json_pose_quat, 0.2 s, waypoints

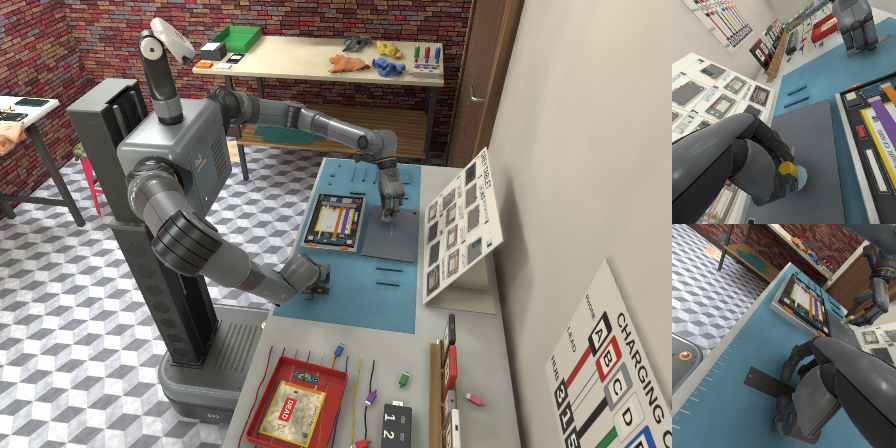R 415 -131 -1, 0 0 -100, 18 98 0, 8, tips 17 28 107, 25 63 109, 6 44 68, -13 40 60. L 602 178 60, 1 -5 -100, -43 90 -5, 14, tips 16 -29 123, 25 -59 125, 6 -59 125, -14 -43 56. Base. Camera 608 -926 950, -12 75 -65, 99 14 -1
{"right": {"position": [0.415, -0.131, -0.001], "rotation": [0.001, 0.091, 0.996, 0.001], "gripper": 0.008, "thumb": [0.017, 0.028, 0.107], "index": [0.025, 0.063, 0.109], "middle": [0.006, 0.044, 0.068], "ring": [-0.013, 0.040, 0.060]}, "left": {"position": [0.602, 0.178, 0.060], "rotation": [0.002, 0.222, -0.975, 0.024], "gripper": 0.014, "thumb": [0.016, -0.029, 0.123], "index": [0.025, -0.059, 0.125], "middle": [0.006, -0.059, 0.125], "ring": [-0.014, -0.043, 0.056]}, "base": [0.000, 0.000, 0.000]}

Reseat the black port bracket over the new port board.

{"right": {"position": [0.415, -0.131, 0.003], "gripper": 0.000, "thumb": [0.018, 0.032, 0.106], "index": [0.024, 0.058, 0.107], "middle": [0.006, 0.044, 0.066], "ring": [-0.013, 0.040, 0.059]}, "left": {"gripper": 0.000, "thumb": [0.022, -0.063, 0.109], "index": [0.023, -0.038, 0.116], "middle": [0.006, -0.044, 0.117]}, "base": [0.000, 0.000, -0.001]}
